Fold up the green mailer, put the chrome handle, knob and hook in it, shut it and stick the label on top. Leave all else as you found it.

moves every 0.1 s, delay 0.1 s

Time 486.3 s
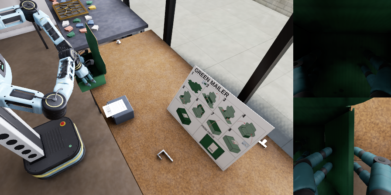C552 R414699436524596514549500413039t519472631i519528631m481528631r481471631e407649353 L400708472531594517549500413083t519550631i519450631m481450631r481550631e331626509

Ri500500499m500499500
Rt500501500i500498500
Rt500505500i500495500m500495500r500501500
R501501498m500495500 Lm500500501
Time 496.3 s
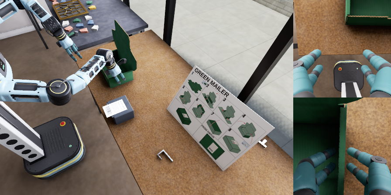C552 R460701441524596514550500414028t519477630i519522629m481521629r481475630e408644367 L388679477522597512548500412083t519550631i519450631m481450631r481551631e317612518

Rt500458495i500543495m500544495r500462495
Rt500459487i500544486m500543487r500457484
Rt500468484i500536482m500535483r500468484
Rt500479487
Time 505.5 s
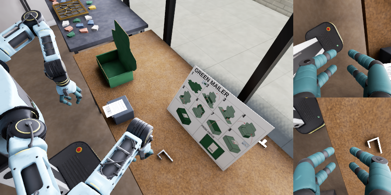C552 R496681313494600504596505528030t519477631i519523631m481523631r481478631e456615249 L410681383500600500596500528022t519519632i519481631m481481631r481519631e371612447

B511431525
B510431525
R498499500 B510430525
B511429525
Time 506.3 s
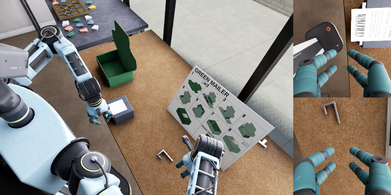C552 R547681299493600503591505542030t519477631i519523631m481523631r481478631e515615230 L451681355499600500591500542022t519519632i519481631m481481631r481519631e402612413

B510434524
B510435523
B510437522
B509439522
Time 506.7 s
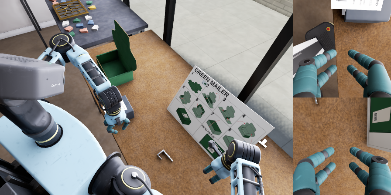C552 R571681295493600502588505548030t519477631i519523631m481523631r481478631e545615224 L471681345500600500588500548022t519519632i519481631m481481631r481519631e419612399

B509441521
B509443520
B508446519
B507449519
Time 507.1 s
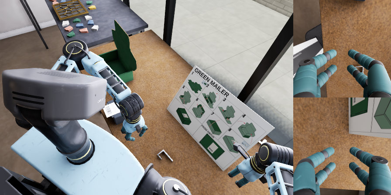C552 R593681293493600502585505553030t519477631i519523631m481523631r481478631e571615220 L491681336500600500585500553022t519519632i519481631m481481631r481519631e435612387

B507452518
B507455516
B506458514
B505462514
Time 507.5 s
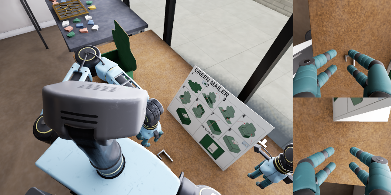C552 R611681292493600502582505558030t519477631i519523631m481523631r481478631e593615219 L507681330499600500582500558022t519519632i519481631m481481631r481519631e449612378

B505465513
B505469511
B504473509
B503477508
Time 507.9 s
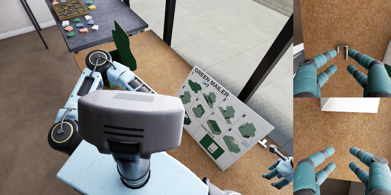C552 R625681292493600501579505561030t519477631i519523631m481523631r481478631e609615218 L519681326499600500579500561022t519519632i519481631m481481631r481519631e459612372

B502481507
B502485506
B502489504
B501493503
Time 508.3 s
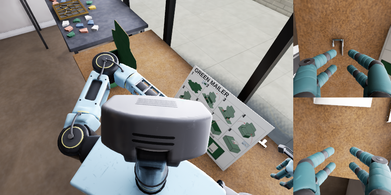C552 R632681292493600501578505562030t519477631i519523631m481523631r481478631e618615218 L526681324499600500578500562022t519519632i519481631m481481631r481519631e465612369

hold
hold
hold
R515503510 L499504499
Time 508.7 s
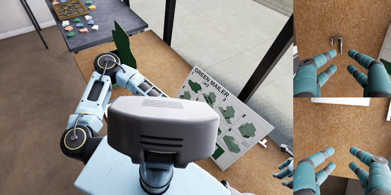C552 R634681293493600501578505563030t519477631i519523631m481523631r481478631e620615218 L527681324499600500578500563022t519519632i519481631m481481631r481519631e466612368

R532508521 L500508498
R544512530 L501511498
R547513532500501500500 L501512498
R544513534 L500512497
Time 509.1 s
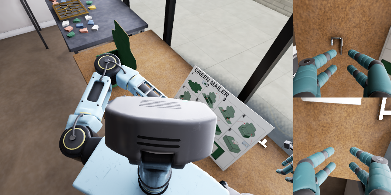C552 R642683298492600501578505563030t519477631i519523631m481523631r481478631e624620225 L527683324499600500578500563022t519519632i519481631m481481631r481519631e467613368

R538513536 L499512496
R524513540 L499512496
R510513542 L499512497
R494512543 L499512498
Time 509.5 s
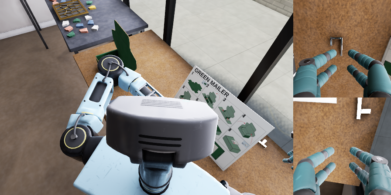C552 R656688310491600501578506562030t519477631i519523631m481523631r481478631e629629240 L527687323499600500578500563022t519519632i519481631m481481631r481519631e468615368

R484510541 L499512498
R477510539 L500512497
R475509538 L500512497
R475509538 L500512497500500499500
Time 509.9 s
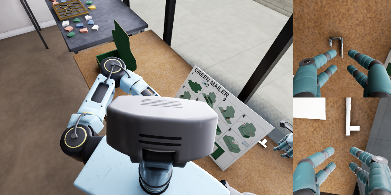C552 R653692324492600501578506562030t519477631i519523631m481523631r481478631e629635252 L528691322499600500578501563022t519519632i519481631m481481631r481519631e470618368

R475509538e496507534 L500512497
R475509538e494507534 L500512497
R476509536 L499511497
R482506525 L499507498
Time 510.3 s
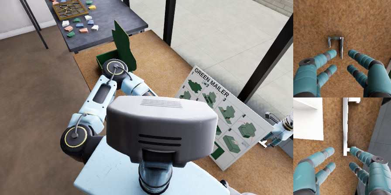C552 R645696337493600501578505562030t519477631i519523631m481523631r481478631e628638263 L528696321500600500578500563022t519519632i519481631m481481631r481519631e471620368

hold
L499501499
hold
hold
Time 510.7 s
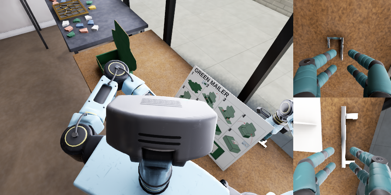C552 R640698344493600501578505562030t519477631i519523631m481523631r481478631e626640269 L528698321500600500578500563022t519519632i519481631m481481631r481519631e472621368

hold
R500511501 L499512499500499500500
R501523501 L500524499
R501528501 L500528499
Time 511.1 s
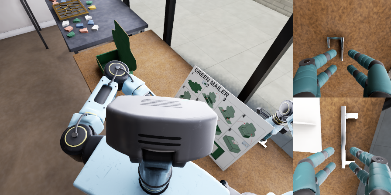C552 R641700344493600501578505562030t519477631i519523631m481523631r481478631e626640269 L528700321500600500577500563022t519519632i519481631m481481631r481519631e472621368

R500524500 L500524499
R499518500 L499519499
R499515499 L498516499
R499510499 L498510499
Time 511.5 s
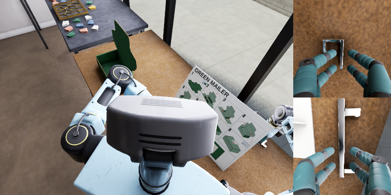C552 R641708344493600501578505562030t519477631i519523631m481523631r481478631e625643270 L528708321500600500577500564022t519519632i519481631m481481631r481519631e474626367

L499505500
hold
hold
Rt500505500i500495500m500495500r500505500 Lt500494500i500505500m500505500r500495500
hold
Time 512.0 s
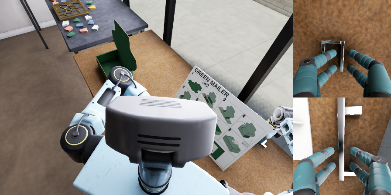C552 R641710344493600501578505562030t519477631i519523631m481522631r481478631e625644270 L528710321500600500577500563022t519519631i519481631m481481631r481519631e474628367

Rt500505500i500495500r500505500 Lt500494500i500505500m500505500r500495500
Rt500505500i500495500m500495500r500505500 Lt500494500i500505500m500505500r500495500
Rt500505500i500495500m500495500r500505500 Lt500494500i500505500m500505500r500495500
Rt500505500i500495500m500495500r500505500 Lt500494500i500505500m500505500r500495500
